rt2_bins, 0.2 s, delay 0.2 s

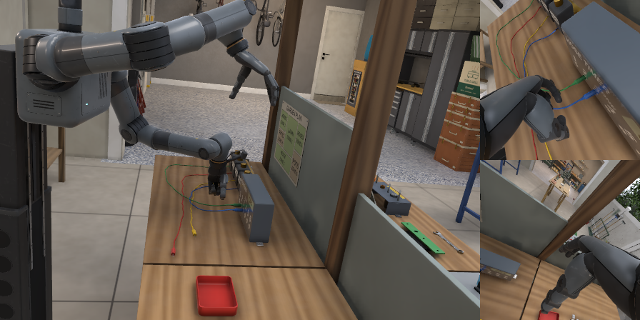R 585 22 510, 0 0 -100, 100 0 0, 96, tips 17 -13 122, 29 106 123, 6 107 125, -18 107 121. L 520 232 84, 20 -40 -89, 24 -87 44, 14, tips 17 -25 108, 26 -68 109, 6 -44 75, -13 -40 66. Base. Camera 590 -1208 705, -1 95 -30, 99 5 13

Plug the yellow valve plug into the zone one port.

0 128 128 128 128 128 128 0 128 128 128 128 128 128 128 128 128 128 128 128 121 117 128 137 127 102 216 128 128 128 128 128 128 128 128 128 128 128 128 128 128 128
